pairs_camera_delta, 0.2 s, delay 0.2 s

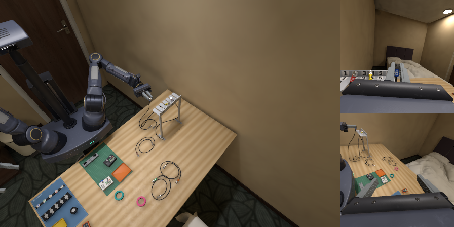R -712 286 815, 91 22 36, 18 58 -80, 110. L -132 -101 1179, 57 57 -59, -82 43 -37, 12. Base. Camera 1271, -1 -60 -80

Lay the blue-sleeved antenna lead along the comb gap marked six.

R: position x=+0 y=+0 z=+0 rotation rx=+0.1 ry=+0.0 rz=+0.1 | L: position x=+14 y=+29 z=+30 rotation rx=+0.3 ry=-0.2 rz=+0.1 grip=-12 | base forward=+0 left=+0 turn_left=+0.0
